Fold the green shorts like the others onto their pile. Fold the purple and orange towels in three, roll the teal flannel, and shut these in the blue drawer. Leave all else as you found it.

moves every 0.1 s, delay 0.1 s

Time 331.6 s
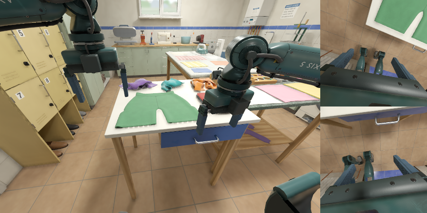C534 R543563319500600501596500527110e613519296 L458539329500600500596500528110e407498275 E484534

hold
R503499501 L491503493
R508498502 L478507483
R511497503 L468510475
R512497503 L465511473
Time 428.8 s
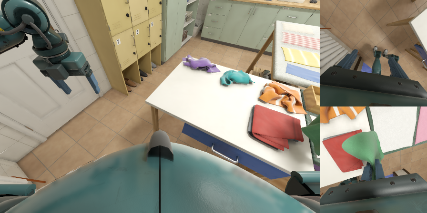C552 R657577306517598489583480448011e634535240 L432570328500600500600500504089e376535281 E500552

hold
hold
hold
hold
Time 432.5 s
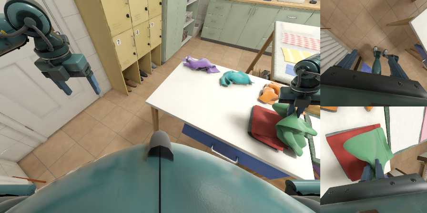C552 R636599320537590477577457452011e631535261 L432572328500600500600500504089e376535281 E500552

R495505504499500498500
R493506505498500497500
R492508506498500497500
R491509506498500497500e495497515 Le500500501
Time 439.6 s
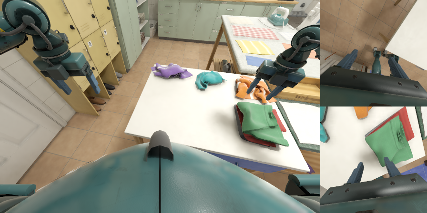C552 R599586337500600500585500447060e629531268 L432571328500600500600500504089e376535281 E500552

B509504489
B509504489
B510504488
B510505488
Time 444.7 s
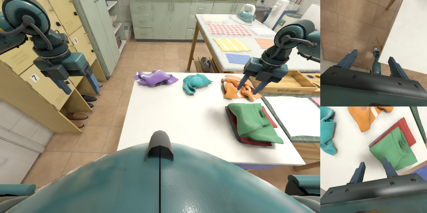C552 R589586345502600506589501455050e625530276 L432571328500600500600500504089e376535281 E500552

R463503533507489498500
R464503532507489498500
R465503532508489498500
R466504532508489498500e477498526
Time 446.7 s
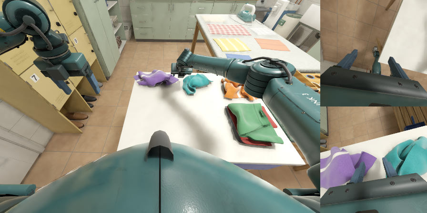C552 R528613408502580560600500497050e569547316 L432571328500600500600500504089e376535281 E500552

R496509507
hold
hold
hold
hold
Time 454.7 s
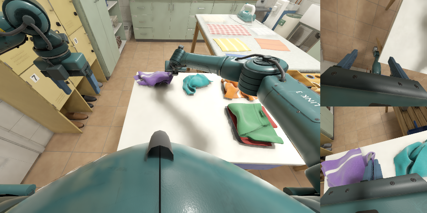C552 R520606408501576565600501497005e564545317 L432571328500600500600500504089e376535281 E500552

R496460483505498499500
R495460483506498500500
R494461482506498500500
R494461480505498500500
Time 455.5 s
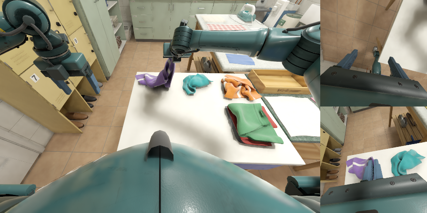C552 R516573392497565576600501503005e580527314 L432571328500600500600500504089e376535281 E500552

R497462478506498500500
R497462478506497500500
R498463478506496500500
R498463477507495501500
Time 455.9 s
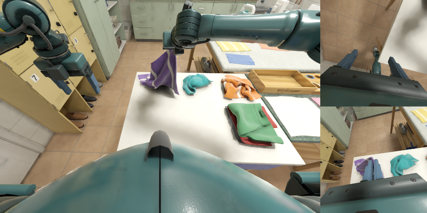C552 R514556382494558581600500507005e585519311 L432571328500600500600500504089e376535281 E500552

R499462477507495502500
R499462477508495501500
R500463477508494501500
R500463476508494501500
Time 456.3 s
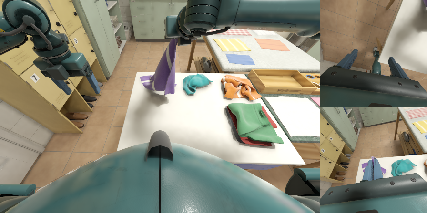C552 R514541373487549586599501514005e592513306 L432571328500600500600500504089e376535281 E500552

R501463475507494502500
R501463474507495502500
R502463474508494502500
R502464474508494501500
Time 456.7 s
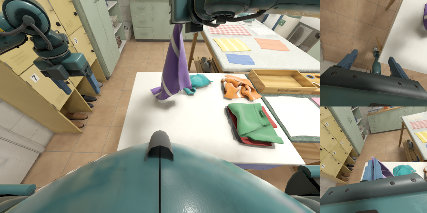C552 R514525362479539590597501522005e598508300 L432571328500600500600500504089e376535281 E500552

R503467476507495501500
R502470478506496501500
R502477483505496501500
R502484488504497501500
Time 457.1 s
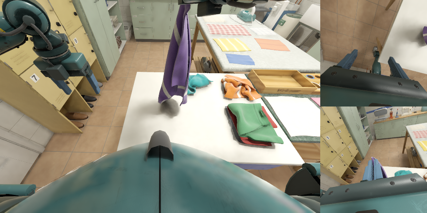C552 R515512352472530591596500529005e603505295 L432571328500600500600500504089e376535281 E500552

R501491494
R500497498
hold
hold
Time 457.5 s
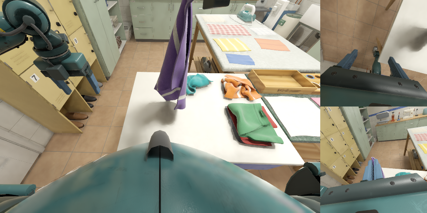C552 R516509350470527592595500531005e605504292 L432571328500600500600500504089e376535281 E500552

hold
hold
hold
hold
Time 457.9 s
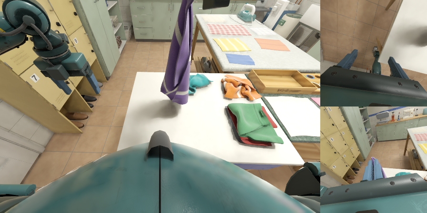C552 R516509350470527592595500531005e605504292 L432571328500600500600500504089e376535281 E500552

hold
hold
hold
hold
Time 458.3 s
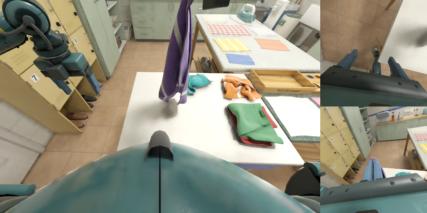C552 R516509350470527592595500531005e605504292 L432571328500600500600500504089e376535281 E500552

hold
hold
hold
hold
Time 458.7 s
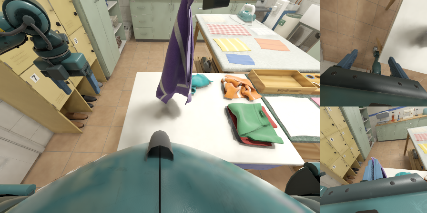C552 R516509350470527592595500531005e605504292 L432571328500600500600500504089e376535281 E500552

hold
hold
hold
hold
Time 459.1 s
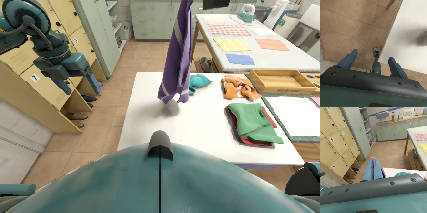C552 R516509350470527592595500531005e605504292 L432571328500600500600500504089e376535281 E500552

hold
hold
hold
hold
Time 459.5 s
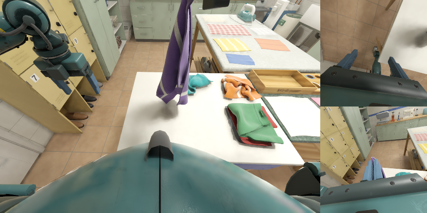C552 R516509350470527592595500531005e605504292 L432571328500600500600500504089e376535281 E500552

hold
hold
hold
hold
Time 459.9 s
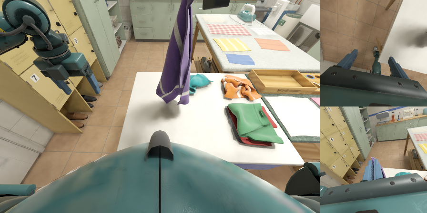C552 R516509350470527592595500531005e605504292 L432571328500600500600500504089e376535281 E500552

hold
hold
hold
hold
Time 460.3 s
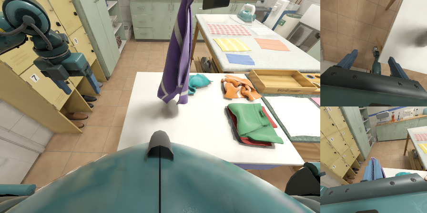C552 R516509350470527592595500531005e605504292 L432571328500600500600500504089e376535281 E500552

hold
hold
hold
hold
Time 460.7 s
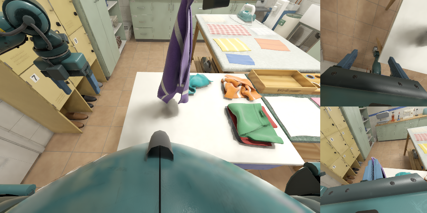C552 R516509350470527592595500531005e605504292 L432571328500600500600500504089e376535281 E500552

hold
hold
hold
hold
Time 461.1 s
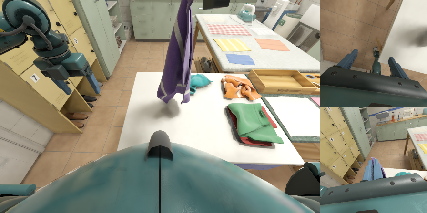C552 R516509350470527592595500531005e605504292 L432571328500600500600500504089e376535281 E500552

hold
hold
hold
hold
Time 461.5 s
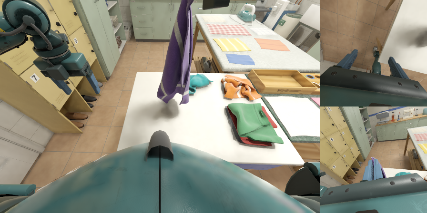C552 R516509350470527592595500531005e605504292 L432571328500600500600500504089e376535281 E500552

hold
hold
hold
hold
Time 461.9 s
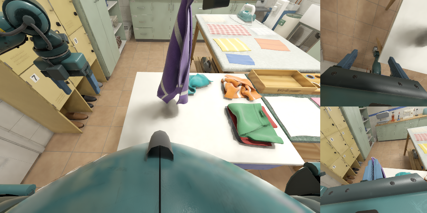C552 R516509350470527592595500531005e605504292 L432571328500600500600500504089e376535281 E500552

hold
hold
hold
hold
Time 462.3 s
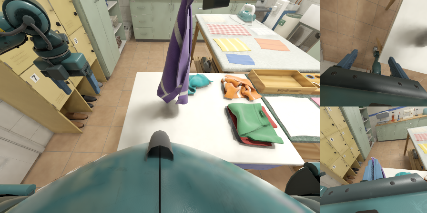C552 R516509350470527592595500531005e605504292 L432571328500600500600500504089e376535281 E500552

hold
hold
hold
hold
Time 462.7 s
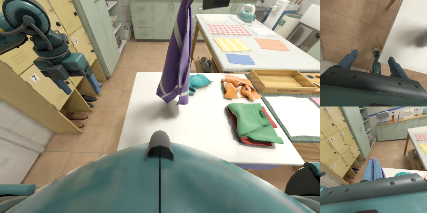C552 R516509350470527592595500531005e605504292 L432571328500600500600500504089e376535281 E500552

hold
hold
hold
hold
hold
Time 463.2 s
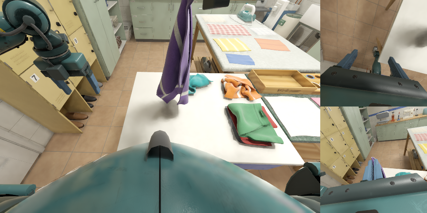C552 R516509350470527592595500531005e605504292 L432571328500600500600500504089e376535281 E500552

hold
hold
hold
hold
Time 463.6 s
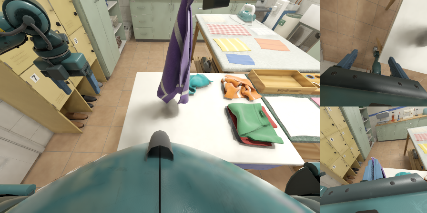C552 R516509350470527592595500531005e605504292 L432571328500600500600500504089e376535281 E500552

hold
hold
hold
hold
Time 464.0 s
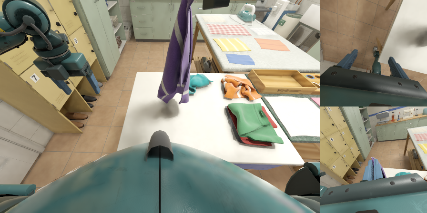C552 R516509350470527592595500531005e605504292 L432571328500600500600500504089e376535281 E500552

hold
hold
hold
hold
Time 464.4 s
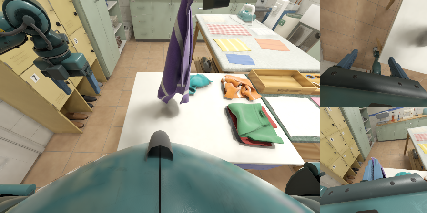C552 R516509350470527592595500531005e605504292 L432571328500600500600500504089e376535281 E500552

hold
hold
hold
hold
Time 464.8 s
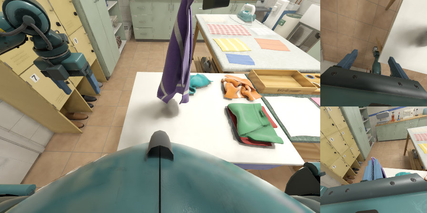C552 R516509350470527592595500531005e605504292 L432571328500600500600500504089e376535281 E500552

hold
hold
hold
hold
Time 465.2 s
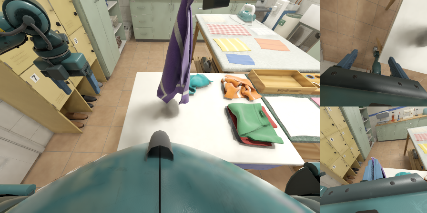C552 R516509350470527592595500531005e605504292 L432571328500600500600500504089e376535281 E500552

hold
hold
hold
hold
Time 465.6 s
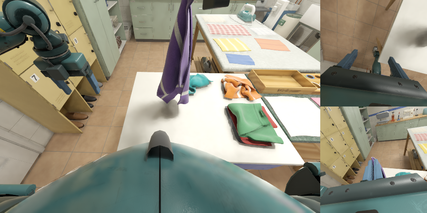C552 R516509350470527592595500531005e605504292 L432571328500600500600500504089e376535281 E500552

hold
hold
hold
hold
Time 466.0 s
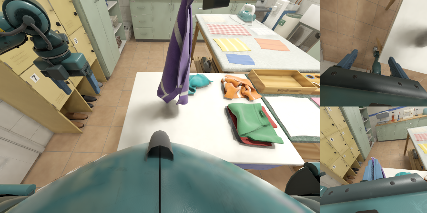C552 R516509350470527592595500531005e605504292 L432571328500600500600500504089e376535281 E500552

hold
R500500500498500502500 L502500500499499499460
R500500500496501503500 L504501501497497497460
R501500500493503506500 L506502501496495496460
R501499499491504508500 L508502502495493495465
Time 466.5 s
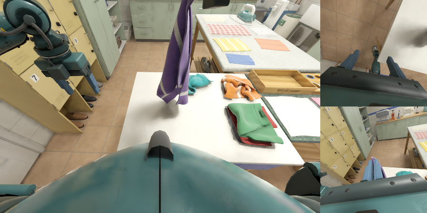C552 R516509350470529591595503530005e605504293 L433571328502600499600498506075e376535282 E500552

R501500499489505509500 L509502502494492494500
R502500499488506510500 L510502502493492493500
R501500500487506511500 L511502502492491492500
R501500500487506511500 L512502502492491492500
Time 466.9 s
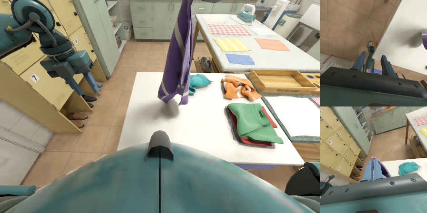C552 R516509350473539588596519521004e604503293 L436572329511599491598491517040e378537284 E500552

R501500499488506511500 L511502503493491493500
R502500499488506510500 L511502503493491493500
R502500499487506510500 L512502502493491492500
R501500499487506511500 L511502502493492492500
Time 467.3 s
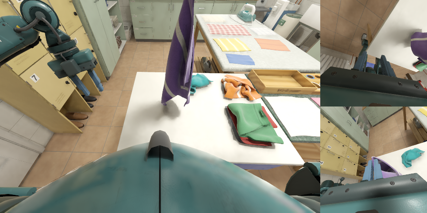C552 R517509349473550582593536508004e602502294 L441573330523596482594483531040e379538286 E500552

R500500499487506511500 L511501503493492493500
R501500499488506511500 L511501503493491493500
R501500499488506511500 L511501503492491492500
R501500499487506510500 L511501503492491492500
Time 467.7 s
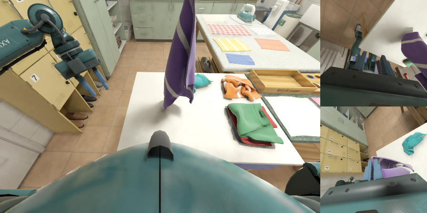C552 R518509349471560574586550492004e601503295 L446573331536590476587477544040e380540287 E500552

R500499499487506510500 L512502503493491493500
R500499499488506511500 L512502504493491493500
R501499498488506511500 L511501504493491492500
R501499499487506511500e500499499 L511501504493491492500
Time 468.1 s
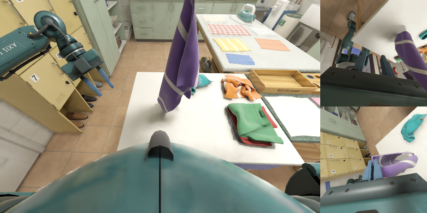C552 R518509349467568565576560475004e600503296 L451574332548583472577474558040e381543288 E500552

R500499499487506510500 L511501503493491493500
R500498499487506510500 L511501503492491493500
R500498498488506511500 L511500504493491492500
R500499499488506511500 L511500504493492492500
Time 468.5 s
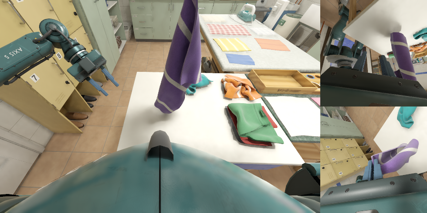C552 R518508349462574555564564458004e600503296 L455574334561574471566473570040e381545288 E500552

R501499499487506511500 L511501504493492493500
R500498499487506511500 L511501504493491493500
R500497499487506510500 L511501504492491492500
R500498499488506510500 L510500504492491492500
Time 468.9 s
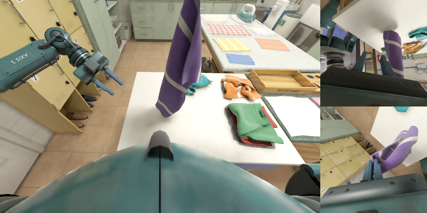C552 R518508348454577545549564441004e600505297 L460575335572564472554474580040e381548287 E500552

R500498499488506510500 L510501505493491493500
R500498499487506511500 L511501505493491493500e499503497
R500497499487506511500 L511500505493491492500
R500497499487506511500 L510500505493491492500
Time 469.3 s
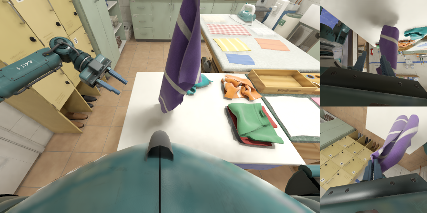C552 R518507348446577535534558426004e601507298 L464575337581553476540478589040e381551286 E500552

R500498499487506511500 L510501505493491493500
R500497499487506510500 L510500505493491493500
R500497500488506510500 L510500505492491492500
R500497500488506511500 L510501505492491492500
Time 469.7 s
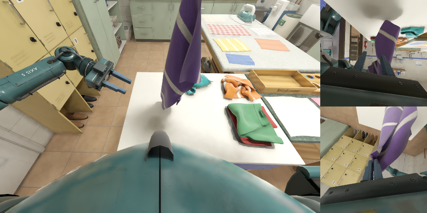C552 R518506347437573526519547414004e602509298 L469575339589542482526484595040e381554285 E500552

R500497499487506511500 L510501506493491493500
R500497499487506510500 L510500505493492493500
R500497500488505510500 L509500505493492493500
R500497500490505509500 L508501504494493494500
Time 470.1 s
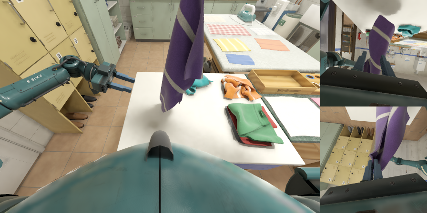C552 R518505347428567519505533406004e603512298 L473576342595530490513493599040e381557283 E500552

R500497500492504507500 L506500504496494495500
R500498500494503505500 L504500503497496496500
L502500501498498498500
hold
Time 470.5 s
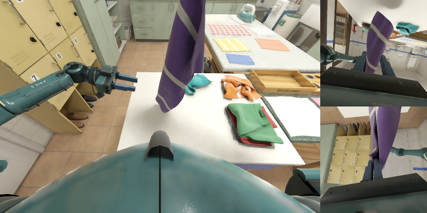C552 R518504347423561516497522402004e605515298 L475576343597523496504499600040e382560282 E500552

hold
R500500500499500500500
hold
hold
